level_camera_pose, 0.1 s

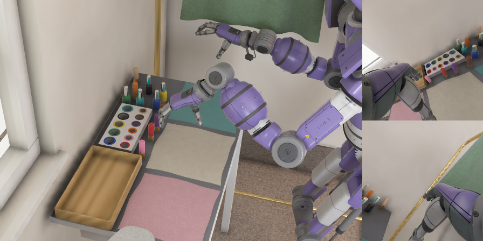R 150 1095 1804, -59 73 35, -67 -68 28, 96, tips 15 -12 123, 21 106 124, 4 106 125, -12 107 122. L 48 1110 1362, 0 100 0, 100 0 -9, 96, tips 15 12 123, 21 -106 124, 4 -106 125, -13 -107 122. Base. Camera 1281, 3 63 78, 100 -4 0
R538774701441573535433432528096t500500500i500500500m500500500r500500500 L512777590500600500600500491096t500500500i500500500m500500500r500500500 B500500500

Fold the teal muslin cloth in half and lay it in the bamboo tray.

R539783700459586530419451532096 L512778590500600500600500491096
